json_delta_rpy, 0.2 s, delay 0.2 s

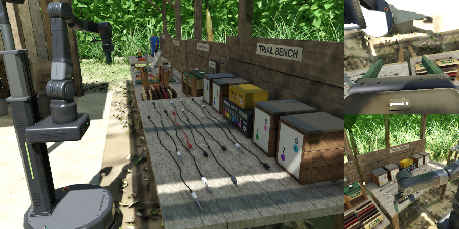R 286 388 303, 0 0 -100, 0 100 0, 110. Base. Camera 579 -1563 512, 7 95 -30, 100 -8 -3

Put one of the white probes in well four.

{"arm": {"position": {"x": -0.2, "y": -0.6, "z": -0.3}}, "base": {"forward": 27.0, "left": -27.1, "turn_left": 0.5}}
